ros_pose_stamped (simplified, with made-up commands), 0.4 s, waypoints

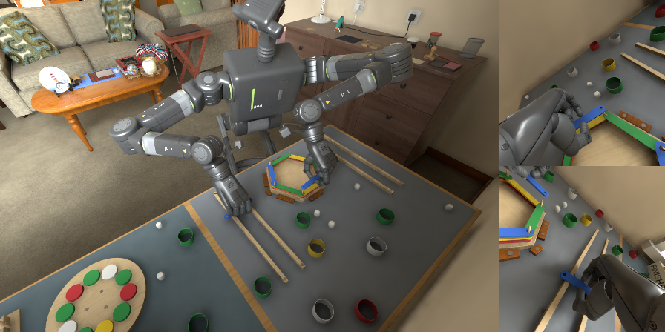R 506 -242 7, 0 0 -100, 92 40 0, 6, tips 17 32 107, 18 61 108, 7 44 74, -10 40 66, -21 39 60. L 517 8 60, 2 -10 -100, -95 -31 1, 4, tips 19 -32 107, 19 -59 108, 7 -45 65, -10 -42 58, -22 -41 52. Base. Camera 940 -333 637, -68 20 -70, 31 95 -3
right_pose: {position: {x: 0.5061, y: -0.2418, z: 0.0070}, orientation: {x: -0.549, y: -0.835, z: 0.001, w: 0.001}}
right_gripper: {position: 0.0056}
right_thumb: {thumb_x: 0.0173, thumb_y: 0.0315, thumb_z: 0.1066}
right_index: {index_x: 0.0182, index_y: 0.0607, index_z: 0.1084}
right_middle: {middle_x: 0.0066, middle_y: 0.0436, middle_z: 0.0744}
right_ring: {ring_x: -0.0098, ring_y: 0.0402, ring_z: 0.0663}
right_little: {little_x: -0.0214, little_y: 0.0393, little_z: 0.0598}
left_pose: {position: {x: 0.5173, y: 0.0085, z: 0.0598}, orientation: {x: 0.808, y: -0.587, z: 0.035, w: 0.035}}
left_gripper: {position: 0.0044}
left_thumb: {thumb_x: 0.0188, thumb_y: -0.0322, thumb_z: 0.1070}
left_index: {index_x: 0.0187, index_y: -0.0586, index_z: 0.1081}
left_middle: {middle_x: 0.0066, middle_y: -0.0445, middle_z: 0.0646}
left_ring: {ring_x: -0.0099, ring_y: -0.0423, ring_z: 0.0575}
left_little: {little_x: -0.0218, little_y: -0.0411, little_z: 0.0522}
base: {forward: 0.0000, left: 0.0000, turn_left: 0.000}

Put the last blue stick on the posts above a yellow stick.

right_pose: {position: {x: 0.5060, y: -0.2418, z: 0.0068}, orientation: {x: -0.549, y: -0.836, z: 0.001, w: 0.001}}
right_gripper: {position: 0.0026}
right_thumb: {thumb_x: 0.0181, thumb_y: 0.0331, thumb_z: 0.1048}
right_index: {index_x: 0.0191, index_y: 0.0565, index_z: 0.1059}
right_middle: {middle_x: 0.0067, middle_y: 0.0436, middle_z: 0.0719}
right_ring: {ring_x: -0.0098, ring_y: 0.0402, ring_z: 0.0637}
right_little: {little_x: -0.0214, little_y: 0.0393, little_z: 0.0578}
left_pose: {position: {x: 0.5177, y: 0.0079, z: 0.0423}, orientation: {x: 0.807, y: -0.587, z: 0.048, w: 0.047}}
left_gripper: {position: 0.0000}
left_thumb: {thumb_x: 0.0189, thumb_y: -0.0359, thumb_z: 0.1044}
left_index: {index_x: 0.0192, index_y: -0.0537, index_z: 0.1057}
left_middle: {middle_x: 0.0066, middle_y: -0.0446, middle_z: 0.0646}
left_ring: {ring_x: -0.0100, ring_y: -0.0421, ring_z: 0.0575}
left_little: {little_x: -0.0215, little_y: -0.0411, little_z: 0.0520}
base: {forward: 0.0000, left: 0.0001, turn_left: 0.000}
